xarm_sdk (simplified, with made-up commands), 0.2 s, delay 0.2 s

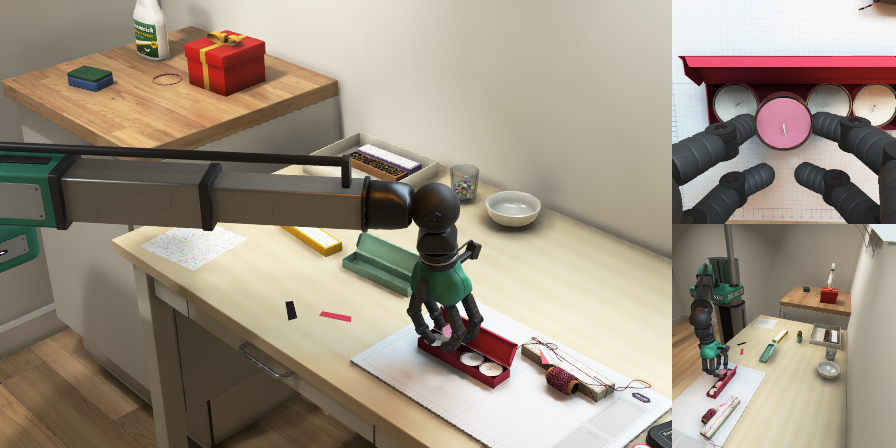R 750 591 823, 0 13 -99, 100 5 0, 32, tips 18 -24 146, 18 24 147, -18 15 144, -18 -15 144. Camera 1644 -443 1790, -65 58 -49, 68 73 -2
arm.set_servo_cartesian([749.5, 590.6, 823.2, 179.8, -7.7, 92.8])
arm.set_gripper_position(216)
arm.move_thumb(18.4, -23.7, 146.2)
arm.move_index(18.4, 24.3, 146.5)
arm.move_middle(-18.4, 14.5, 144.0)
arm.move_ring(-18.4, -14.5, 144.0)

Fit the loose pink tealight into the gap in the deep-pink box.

arm.set_servo_cartesian([750.6, 594.9, 824.2, 180.0, -8.1, 92.7])
arm.set_gripper_position(115)
arm.move_thumb(18.4, -17.1, 144.4)
arm.move_index(18.4, 15.0, 143.8)
arm.move_middle(-18.4, 15.2, 143.6)
arm.move_ring(-18.4, -15.2, 143.6)
